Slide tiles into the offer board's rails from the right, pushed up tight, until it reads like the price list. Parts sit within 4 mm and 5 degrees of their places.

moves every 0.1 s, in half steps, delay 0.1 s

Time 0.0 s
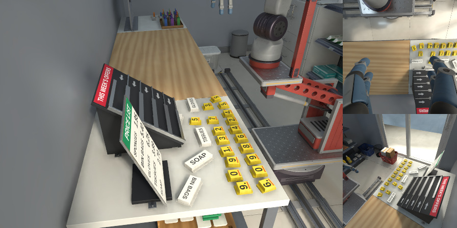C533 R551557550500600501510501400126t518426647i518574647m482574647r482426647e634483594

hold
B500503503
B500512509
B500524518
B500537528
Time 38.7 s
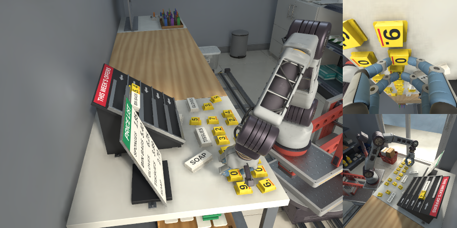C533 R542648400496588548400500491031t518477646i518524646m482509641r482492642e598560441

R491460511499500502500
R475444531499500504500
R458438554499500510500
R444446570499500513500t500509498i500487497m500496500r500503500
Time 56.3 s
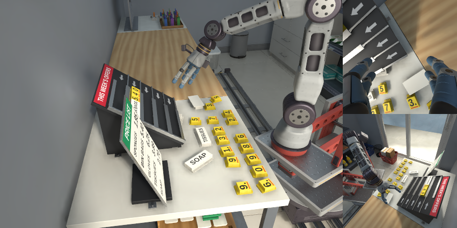C533 R508625510445583490539536585119t518432647i518567647m482567647r482433647e627545487

R534502503444574497500
R534506503443572498500
R533510505442572497500
R531516504440572496500
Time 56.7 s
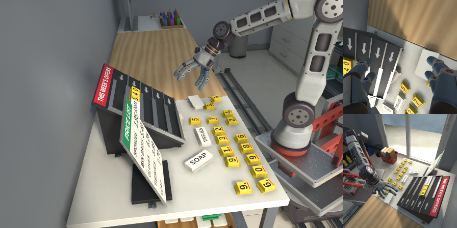C533 R515625511440579488573560533119t518433647i518567646m482567647r482433647e634545484

R527524502440570496500
R521530503440568496500
R516534503439568494500
R511536502436568494500
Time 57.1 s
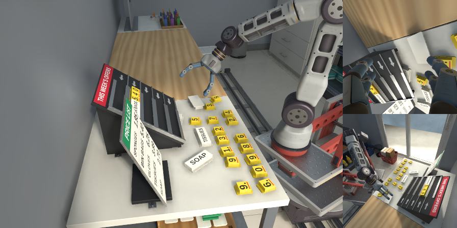C533 R520630512436575486575558467119t518433647i518567646m482567647r482433647e638545481

R507538501436566494500
R503536500441558494500
R502532501449550495500
R502526501457540497500
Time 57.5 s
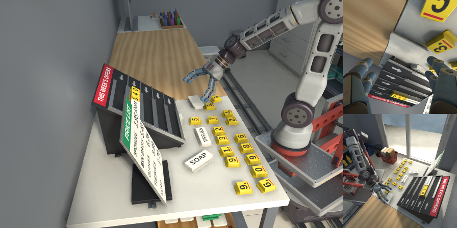C533 R522637512431571484548527416119t518433647i518567646m482567647r482433647e636545482

R500520500466532497500
R500514500477520496500
R500508500486512498500
R500504500
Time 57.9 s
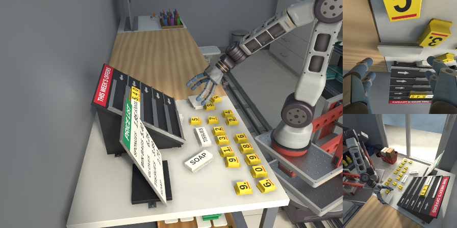C533 R522642512429569483526503403119t518433647i518567646m482567647r482433647e634545484

hold
R500500500500500500500
hold
Rt500501500i500498500m500499500
R496510499500502500500
R491520498t500505501i500493502m500493502r500506502
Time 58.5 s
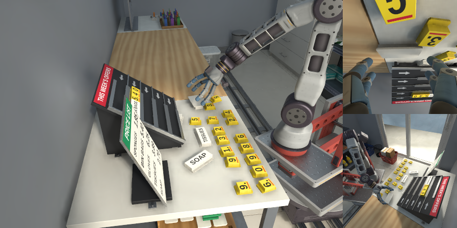C533 R522642512429568483523500403118t518433647i518567647m482567647r482433647e633545484

R494528498t500501500i500499500m500499500r500500499
R498528499m500501500r500500499
R500522500t500503501i500494501m500495501r500504501
R500516500t500499500i500501500m500501499r500500499
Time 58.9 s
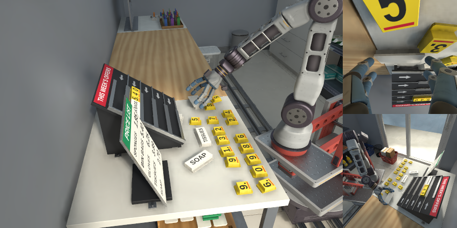C533 R521647512429568483522500403113t518435647i518564647m482564647r482435647e629545486

Rt500502500i500497500m500498500r500503500
Rt500499499i500504499m500502499r500499499
hold
hold
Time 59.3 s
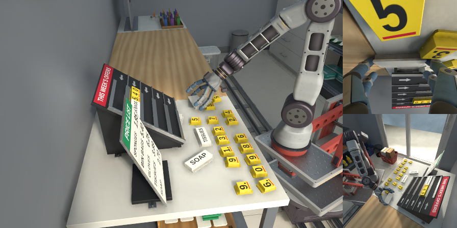C533 R521649512429568483522500403109t518437647i518562647m482563647r482437647e628545487

Rt500502500i500499500r500501500
Rt500506500i500495500m500496500r500505500
Ri500492500m500493500r500508500
Ri500490500m500490500r500505500
Ri500496500m500496500r500505500
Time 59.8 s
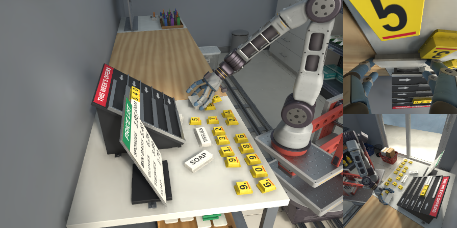C533 R521649512429568483522500403106t518440647i518561647m482562647r482439647e628545487

Rt500501500i500496500m500496500r500504500
Rt500501501i500495501m500496501r500505501
R500496500t500507502i500486501m500487501r500512501
R500492500t500513501i500479500m500480500r500520500
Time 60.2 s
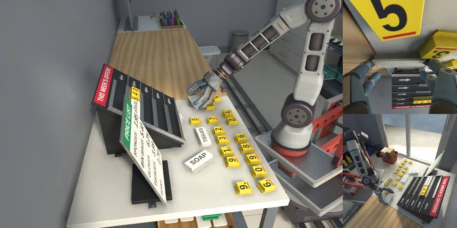C533 R521649512429568483522500403098t518441647i518555647m482554647r482446647e628545487

R500486500502498501500t500515501i500479500m500482500r500519500
R500480500504494501500t500519500i500476498m500484498r500516498
R500470497513480503500t500514500i500481499m500496499r500504499
R500464494522462508500t500511500i500485500m500505500r500495500
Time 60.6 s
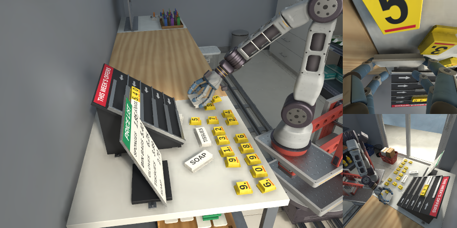C533 R521647511429568483524501403095t518443647i518553647m482534647r482466647e630545486

R500464494529450512500t500508500i500486500m500510500r500490501
R500466494532444515500t500506500i500488500m500510500r500489500
R500468494534440519500t500505500i500490500m500508500r500492500
R501472496534438522500t500505501i500491500m500507500r500494500
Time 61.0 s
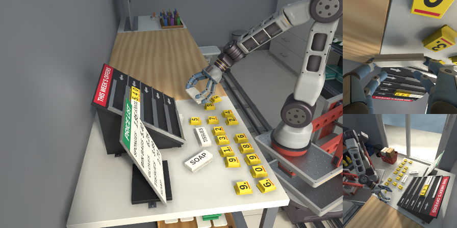C533 R521639510431567473553522418096t518443646i518555647m482540647r482460647e631545485

R503476497533440523500t500504501i500492500m500505500r500495500
R504480498531442525500m500504500
R504484498532444528500i500493501r500497500
R503486500530444529500m500502500
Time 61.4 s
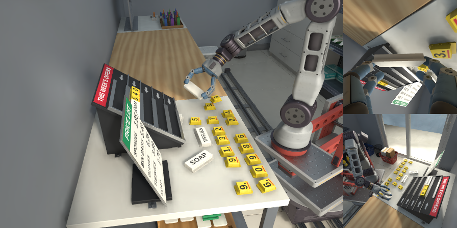C533 R521634509435564459575548456097t518442646i518554646m482547647r482453647e628545487

R504488501529444531500r500498500
R503492503529446533500
R503494503528446538500t500504500i500494500m500501500
R502496504527444539500
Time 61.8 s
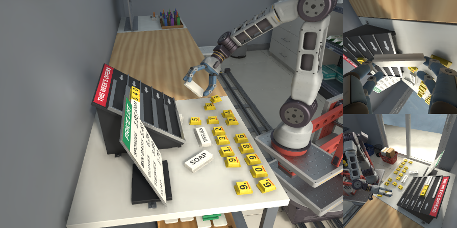C533 R523631509440560447571570499097t518442646i518555647m482548647r482451647e624545491

R502498507525444541500
R501500508524446542500
R498502509524448545500t500503501
R498504509523450547500
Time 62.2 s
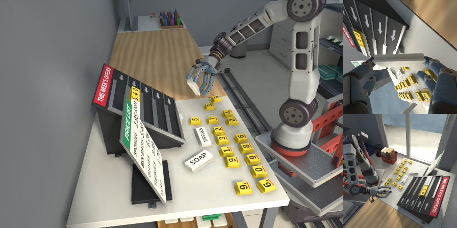C533 R523630509447554435540584537097t518442646i518555646m482549647r482451647e617546497

R496506507520452547500m500501500
R495508509519454548500
R493510508518454550500
R492510509516454554500
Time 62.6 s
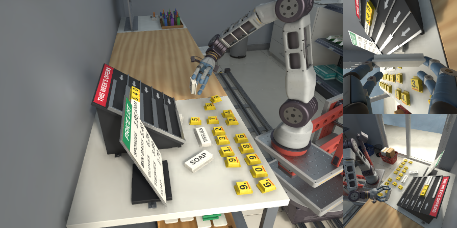C533 R523631511454548425494583556097t518442646i518555646m482549647r482451647e609549505

R489512509515454556500
R488514508514456557500
R486516507511458557500
R486518507510460559500
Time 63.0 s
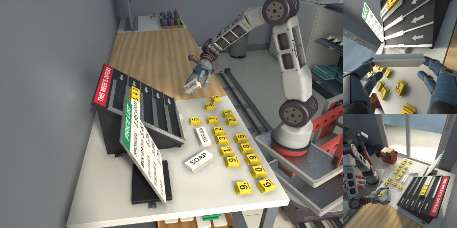C533 R521633512462541417451567556097t518442646i518555646m482549647r482451647e600553513

R485522505508462560500
R483524504507464562500
R483528501507464562500
R485530502505468558500
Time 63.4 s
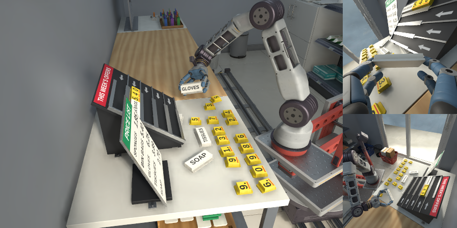C533 R518637513472531409411529537097t518442646i518555646m482549647r482451647e590559521

R490534502503480540500
R494536500500492518500
R498532499
R500524500
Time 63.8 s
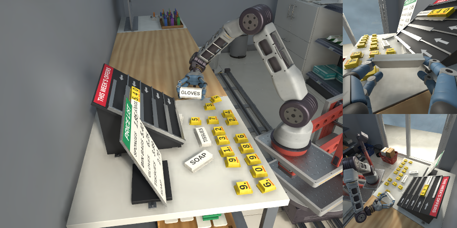C533 R516644514479526406402500522097t518442646i518555646m482549647r482451647e583565526

R500516500
R500512500
hold
hold
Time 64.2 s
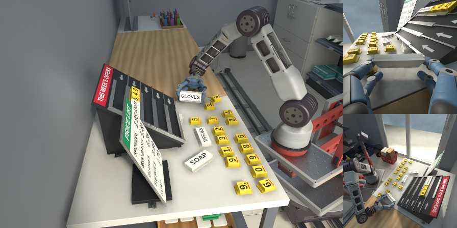C533 R516648513479525406402500522097t518442646i518555646m482549647r482451647e581567528

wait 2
Rt500503500i500496501
Rt500501500i500499500
Rt500499500i500501500
Rm500501500r500499500
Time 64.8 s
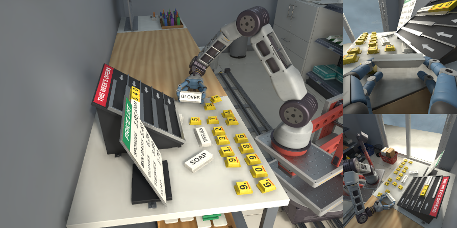C533 R516648514479526406402500522098t518442646i518555646m482549647r482451647e581567528

Rt500499500i500501500m500502500r500498500
Rt500499500i500501500
Rt500497500i500503500m500504500r500496500
Rt500495500i500506500m500509500r500491500
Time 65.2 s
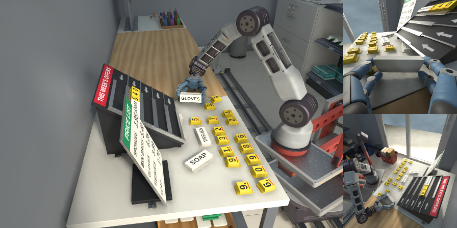C533 R516648514479526406402500522100t518440646i518556646m482551647r482450647e581567528

Rt500494500i500508500m500512500r500488500
Rt500494500i500508500m500512499r500488499
Rt500498500i500505500
Ri500502500
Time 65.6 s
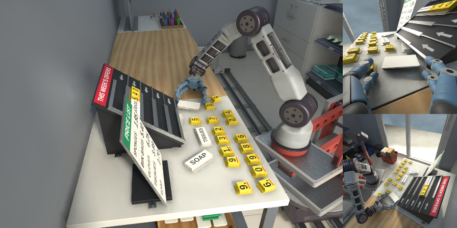C533 R516648514479526406402500522115t518433646i518564646m482562647r482438647e581567528

Rr500498500
Rt500501500
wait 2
R498500493499498502500t500502500i500497500m500497500r500502500
R495502485499496502500t500502501i500497501m500497501r500503501
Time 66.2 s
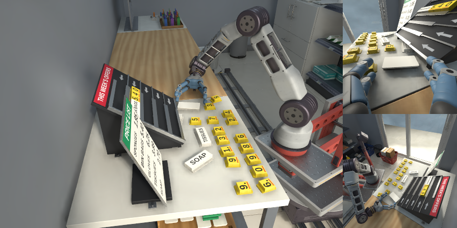C533 R516648513479526406402500522116t518434646i518566646m482566646r482434646e581567528

R491502476497494500500t500507501i500489502m500489502r500510502
R491500474496494502500t500502500i500498500m500498500r500503500
R493500475496496502500t500502501i500494501m500494501r500505501
R494502479496496502500t500507501i500487501m500488501r500512501
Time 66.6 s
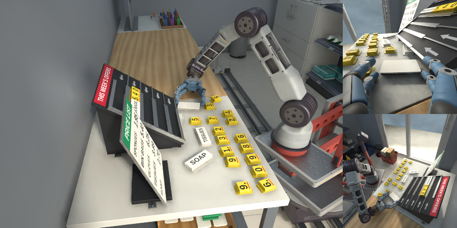C533 R514648509482523404402499518105t518439647i518560647m482559647r482440647e579568527

R495502485t500499500i500501500m500502500r500498500
R497500492t500498499i500506499m500506499r500495499
R498500496498500499500m500507498r500494498
Rm500504499r500497499
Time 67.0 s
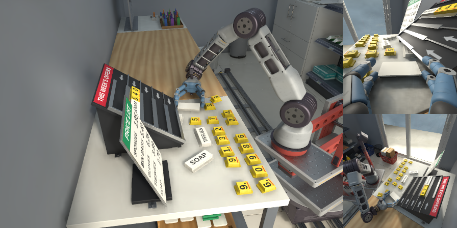C533 R514648506484522404401499517105t518439647i518559647m482560647r482439647e577568526

hold
Rm500500501
Rt500504500i500499500m500498500r500502500
Rt500508500i500496500m500494500r500506500
Rt500510500i500492500m500491500r500509500
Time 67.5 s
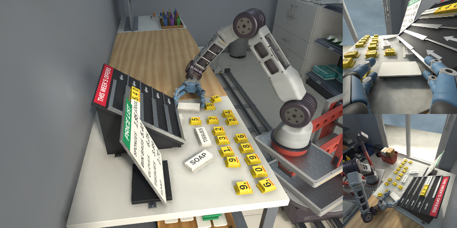C533 R513649506484521404401500517105t518440647i518561647m482561647r482438647e577568526

Rt500509500i500490500m500490500r500511500
Ri500489500m500490500r500511500
Rt500504500i500496500m500501500r500499500
Rt500503500i500496500
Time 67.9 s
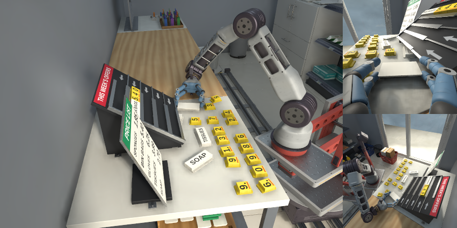C533 R513649506484521404401500517085t518450647i518551647m482556646r482444646e577568526

Rt500495500i500497500m500493501r500507501
Rt500499501i500490500m500486501r500515501
Rt500504500i500484499m500479500r500522500
Rt500508500i500486499m500479500r500522500
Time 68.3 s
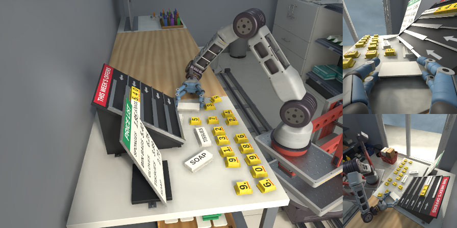C533 R513649506484521404401500517078t518450647i518544647m482556647r482445647e577568526

Rr500521500
Rt500502500
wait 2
Rt500499500i500501500m500481500r500519500
Rt500497499i500515500m500490500r500509500
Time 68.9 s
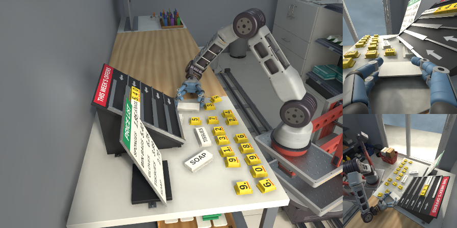C533 R513649506484521404401500517060t518456647i518532646m482556646r482445646e577568526

Ri500515501m500488500r500511500
Rm500486500r500512500
Rt500496500i500507500m500488500r500511500
Rt500493501i500508500m500490501r500509501
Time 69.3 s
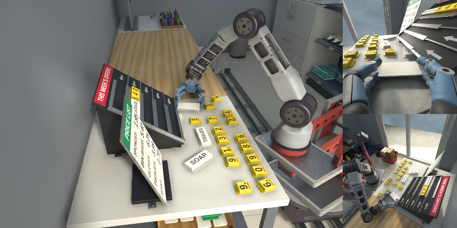C533 R513649506484521404401500517077t518453646i518546647m482555646r482444646e577568526

Rt500490500i500510500m500494501r500506501
Rt500490500i500511500m500498502r500502502
Rm500498502r500502502
Rm500499502r500501502
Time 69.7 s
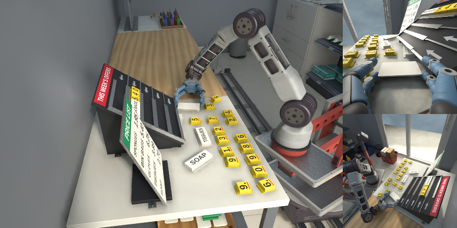C533 R513649506484521404401500517100t518442647i518558647m482556647r482443647e577568526

Rm500499501r500501501
Rm500499500r500501500
Rm500500499r500500499
Rr500499500
Rm500501500r500499500
Rm500502500r500499500
Rr500499500
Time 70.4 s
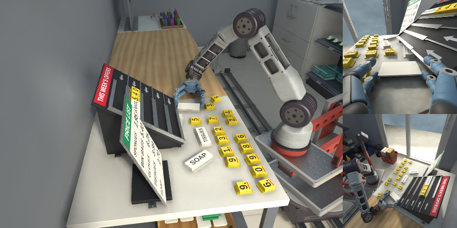C533 R513649506484521404401500517104t518440647i518560647m482558647r482441647e577568526

Rm500502499r500498499
hold
R501500496
R499500492
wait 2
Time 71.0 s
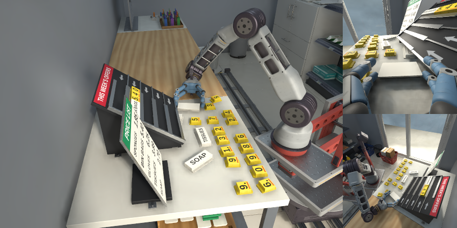C533 R513648505484521404401500517104t518440647i518560647m482560646r482440646e577568525

hold
Rt500504500i500497500m500496500r500504500
Rt500508500i500494500m500492500r500508500
Rt500510500i500491500m500489500r500510500
Rt500504500i500499500m500498500r500502500
Rt500499500i500497500m500493501r500507501
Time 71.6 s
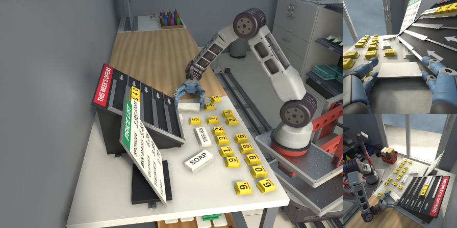C533 R513648505484521404401500517091t518447647i518554647m482556646r482443646e577568525

Rt500501501i500491501m500486502r500514502
Rt500507501i500484501m500480501r500520501
Rm500480501r500520501
hold
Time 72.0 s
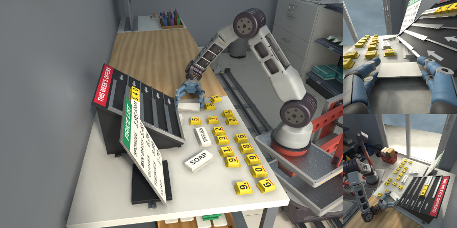C533 R513648505484521404401500517075t518452648i518543648m482555647r482444647e577568525

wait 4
Ri500501500m500481501r500519501
Rt500499500i500502500m500483501r500517501
Rt500498500i500503500m500484501r500516501
Ri500503500
Rt500499500i500501500m500483501r500517501
Rt500501500i500498500m500481501r500519501
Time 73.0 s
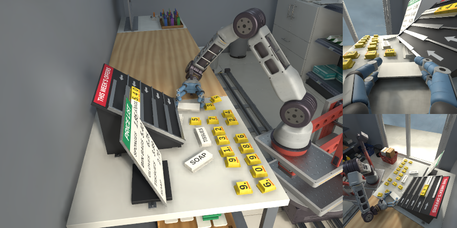C533 R513648505484521404401500517072t518453648i518541648m482555647r482444647e577568525

R502500501t500502500i500497500m500481501r500520501
R502500504m500481500
R504498511
R506496521
R509490526
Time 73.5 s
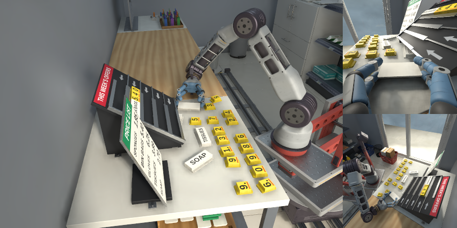C533 R514648506484521404401500517068t518455648i518538648m482555647r482444647e577568526

R509484529r500519500
R507478522508498499500t500499500i500501500m500482500r500518500
R502472510521492497500i500502500
R500470497534486495500t500498500m500483501r500517501
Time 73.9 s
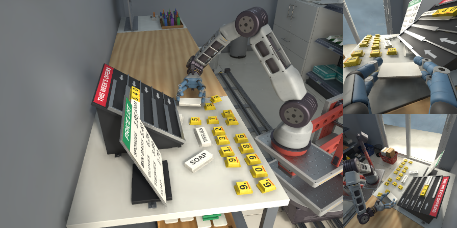C533 R516645511485525404401500516068t518455648i518539648m482555647r482444647e579567527

R498474490541482496500i500502500m500484501r500516501
R498476490545480497500t500499500i500501500m500483501r500517501
R498480490548480500500t500501500i500499500m500481500r500519501
R499482489550480501500t500502500i500498500
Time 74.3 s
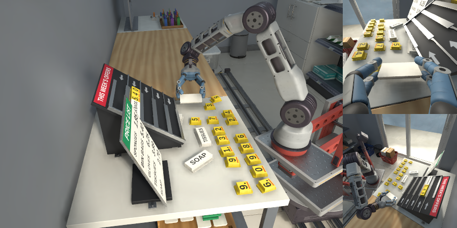C533 R516640510498553415400500502071t518453648i518540648m482555647r482444647e584561518

R501482487548480502500r500520500
R501484487547480504500m500481500
R501486487547480504500
R502488489547480507500
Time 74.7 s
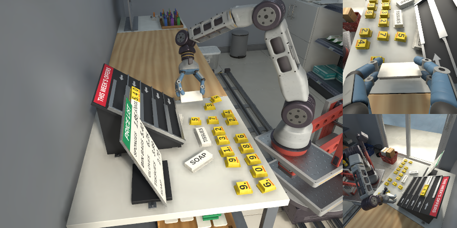C533 R516638508507579439401499487068t518455648i518539648m482555647r482444647e589555507

R505488488547480510500r500519501
R505488488546480511500t500499500i500501500m500482501r500518501
R505490488545480513500t500498500i500502500m500483501r500517501
R504492490543482514500m500484501r500516501
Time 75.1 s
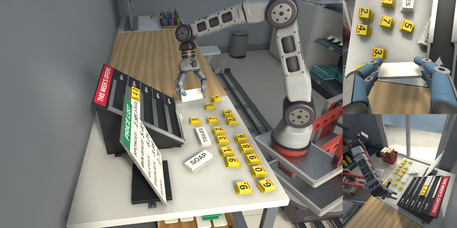C533 R517636507508595470404500473068t518455648i518539648m482555647r482444647e597551498

R505492488543482514500r500517501
R506500490545480515500t500501500i500499500m500481500r500519500
R508512488547478519500t500502500i500498500
R506520490544480523500r500520500
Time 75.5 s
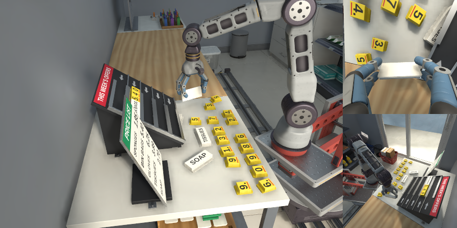C533 R518636506499600503409500459070t518454648i518540648m482555647r482444647e607548490

R507520492541482523500
R507522495540482521500
R505524497540480524500r500519501
R506528500540478527500t500499500i500501500m500482501r500518501
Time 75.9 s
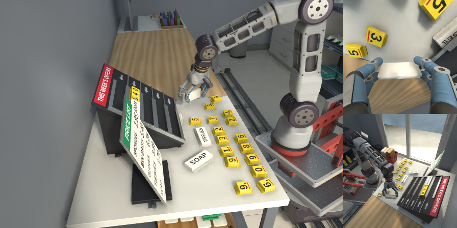C533 R518640505481593531416500446067t518455648i518538648m482555647r482444647e617546486

R506528500539480529500i500502500m500483501r500517501
R504528498533482526500t500498500r500517501
R503526500524486521500
R502520501515492513500t500500499i500499500m500482500r500518501
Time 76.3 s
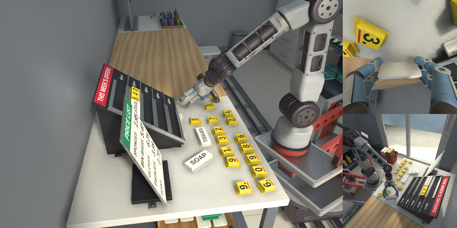C533 R518645506458577548424500435070t518454648i518540648m482555647r482444647e623545485

R500514500t500501500i500498500m500481500r500519500
R500508500
Rt500501500m500481500
hold
